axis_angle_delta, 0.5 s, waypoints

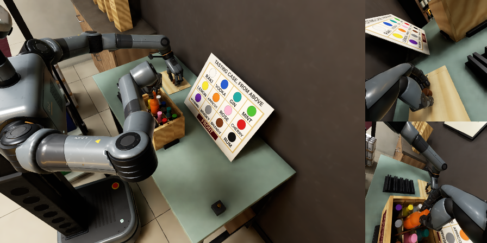R 470 74 221, 1 2 -100, 44 90 2, 11, tips 17 32 124, 24 58 124, 6 60 125, -14 42 57. L 649 339 22, 0 1 -100, -42 91 0, 25, tips 16 -27 124, 25 -68 124, 6 -67 124, -13 -40 66. Base. Camera 347 -656 911, 21 60 -77, 94 -34 -1

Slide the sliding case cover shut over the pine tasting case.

right position: -0.1 0.1 -7.1; rotation: -0.94 0.33 0.08 0.6; gripper: 0.0; thumb: 0.2 2.2 -0.8; index: -0.1 -1.0 -0.4; middle: 0.0 -1.2 -0.6; ring: 0.0 0.0 0.0
left position: 0.0 0.0 0.0; gripper: 1.5; thumb: 0.0 -0.2 0.0; index: 0.0 0.8 0.0; middle: 0.0 0.3 0.0; ring: 0.0 0.0 0.0
base: 0.0 0.0 0.0
